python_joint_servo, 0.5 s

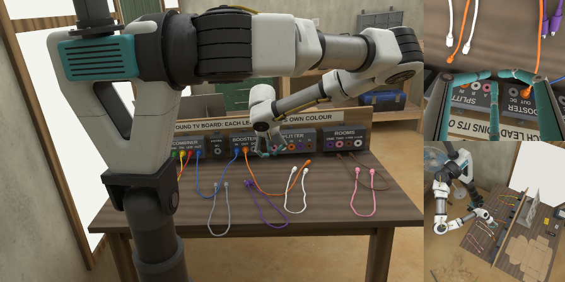R joints 76 57 -116 124 24 -61 16, 557 -211 93, 52 0 -86, 20 97 12, 16, tips 0 -15 200, 13 7 200, -12 7 199. Torso joints 483. Base. Camera -497 -338 616, 87 29 -40, 27 -96 -11
arm.servo_j([1.318, 0.988, -2.028, 2.159, 0.423, -1.069, 0.286])
arm.gripper.move(0.016)
arm.move_thumb(0.000, -0.015, 0.200)
arm.move_index(0.013, 0.007, 0.200)
arm.move_middle(-0.012, 0.007, 0.199)
torso.move(0.483)
base.move(0.000, 0.000, 0.000)

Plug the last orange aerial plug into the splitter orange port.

arm.servo_j([1.159, 1.084, -1.961, 2.113, 0.257, -1.082, 0.654])
arm.move_index(0.013, 0.007, 0.199)
arm.move_middle(-0.013, 0.007, 0.199)
